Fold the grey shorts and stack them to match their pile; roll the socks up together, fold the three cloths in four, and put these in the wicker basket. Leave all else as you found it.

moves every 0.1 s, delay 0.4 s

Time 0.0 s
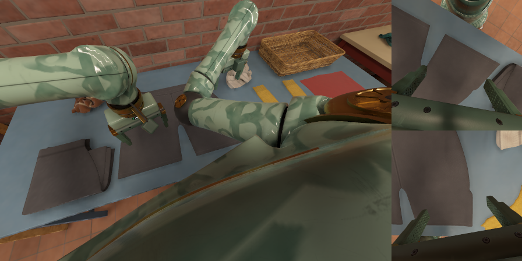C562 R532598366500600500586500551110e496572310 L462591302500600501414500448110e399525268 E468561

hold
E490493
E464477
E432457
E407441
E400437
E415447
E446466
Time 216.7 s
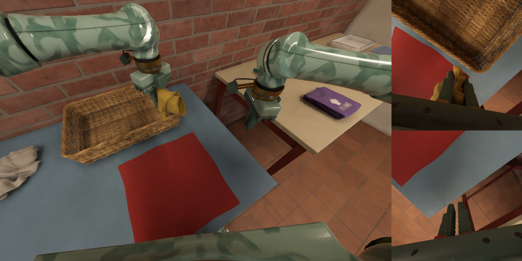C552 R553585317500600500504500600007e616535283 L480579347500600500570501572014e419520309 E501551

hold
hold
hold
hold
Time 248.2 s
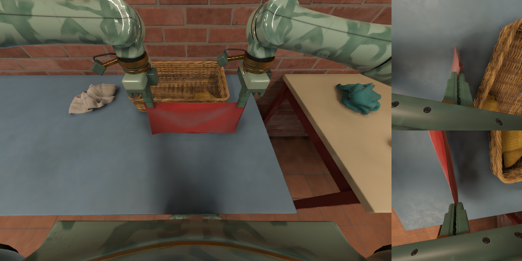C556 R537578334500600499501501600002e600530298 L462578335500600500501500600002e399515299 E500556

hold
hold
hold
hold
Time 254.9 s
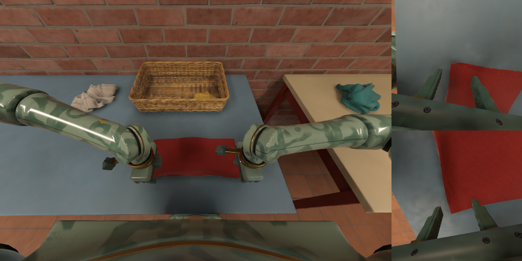C556 R537617289500600500501500600056e609556289 L462617289500600500500500600056e395538300 E500556

R506478516 L493478517
R504486511 L495486511
L499495504
L500499500
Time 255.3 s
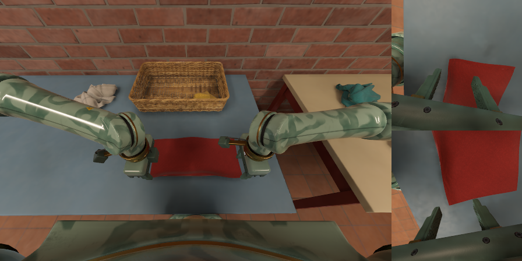C556 R538608291500600500501500600060e610550290 L461609291500600500501500600059e393531299 E500556

hold
R499500501500498500500 L501500499500499500500
R493500509500493500500 L506500498500493500500
R487500518500487500500 L512500497500487500503
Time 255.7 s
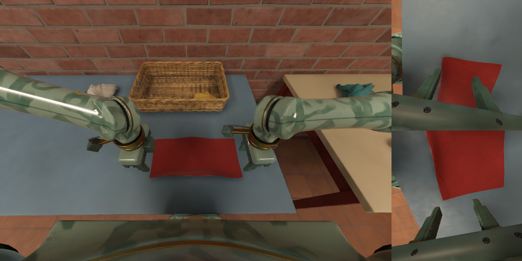C556 R539603295500600500501500600060e612545289 L460604295500600500500500600059e390527296 E500556

R484500522500484500500 L515501496500484500500
R484501522501483500500 L515501496500483500500
R484502520501483500500 L515501496500483500500
R484502519500483500500 L515501496500483500500
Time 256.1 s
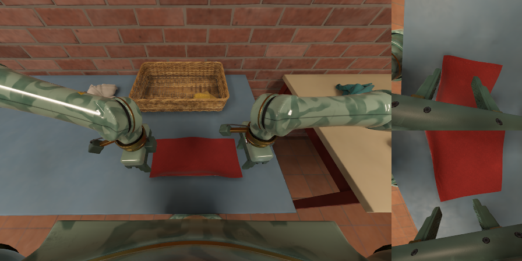C556 R537604299500600500490500600060e609545292 L462604295500600500491500600061e393526298 E500556

R484502518500483500500 L515502497500483500500
R485502517501484501500 L514502497500484500500
R485502516501484501500e486511506 L514502496500484500500
R485502515500484500503 L515502497500484500500
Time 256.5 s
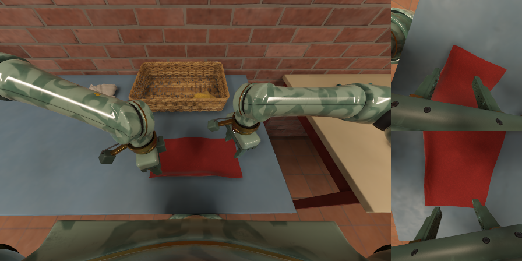C556 R531604307500600500468500595060e603547296 L468604293500600500468500595062e399525302 E500556

R485503514500483500500 L514503498500483500500
R485503512501484501500 L514503497500483500500
R485503510501484501500 L514503497500484500500
R486503509501483500500 L514503498500484500500
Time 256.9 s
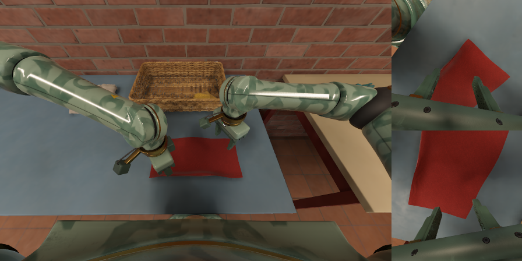C556 R524605315500600500446501584061e596550300 L474605292500600500446500584062e407524306 E500556

R486503507500484500500 L513504498500484500500
R486503505500484500500 L513504499500484500500
R486504503501483501500 L514503499501483499500
R486504502501483501500 L514503499501483499500
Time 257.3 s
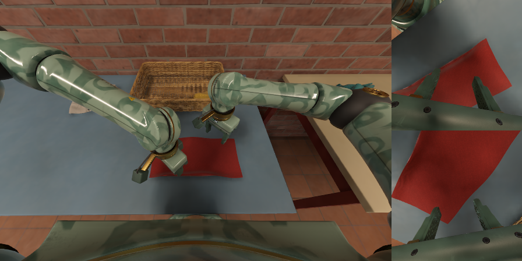C556 R518607320500600500426500568063e589553303 L480607291499600500427500568062e416523309 E500556

R485504501500485500500 L515504499500485500500
R484504500500486500500 L516505500500486500500
R484505499500486500500 L516505500500486500500
R484506499501485501500 L516506499500485500500
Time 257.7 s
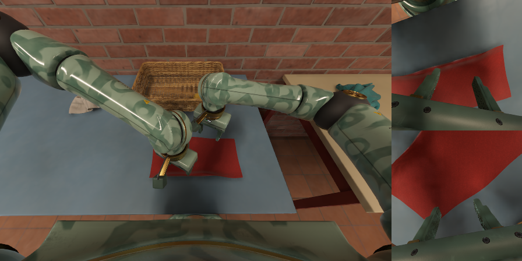C556 R512608322500600500412500547063e582556304 L486609290500600500412500547062e423522310 E500556

R485507499501486501500 L515507499500485500500
R486507499500486500500 L514507500500486500500
R490507500500486500500e488512497 L510507500500486499500
R493508500500487500500e493513496 L506508500500487499500
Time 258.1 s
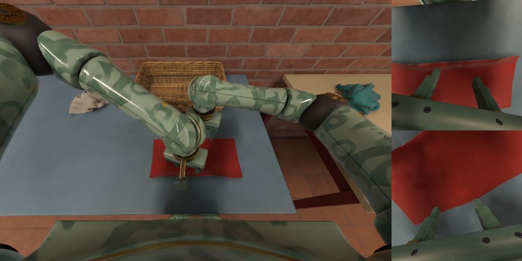C556 R505611323500600500404501526063e575559305 L493611290500600500404500527062e431523311 E500556

R496509499500492500500 L503509500500492500500
R499510499 L501510499
R500510500 L500510499
R500511500 L500510499
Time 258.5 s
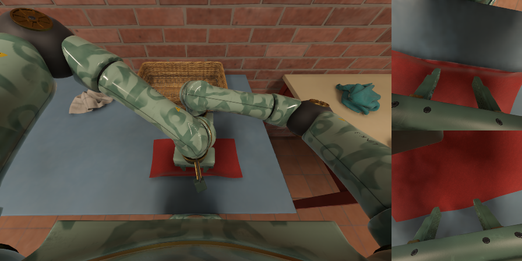C556 R500614323500600500400500505063e570563305 L498615290500600500400500505062e438524312 E500556

R500511499 L500511499
R500511499 L500511500
R500507499 L500507500
R500502500 L500503499
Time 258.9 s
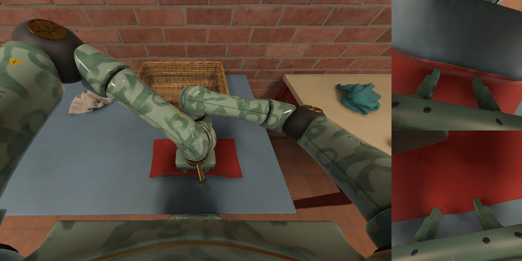C556 R499619323501600500400501501063e568567303 L499619290500600500400500500062e440527312 E500556

hold
hold
hold
R500500500 L500501500
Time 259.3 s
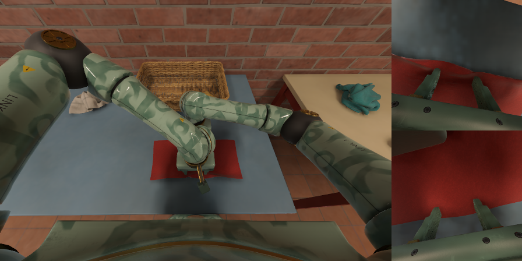C556 R499622323501600499400501501063e568570302 L499623290500600500400500500062e441531312 E500556

R500501500
L500501500
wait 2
R500501500500500500490 L500501500501500500490
R500501500500500500490 L500501500501500500490
L499501500500500500490
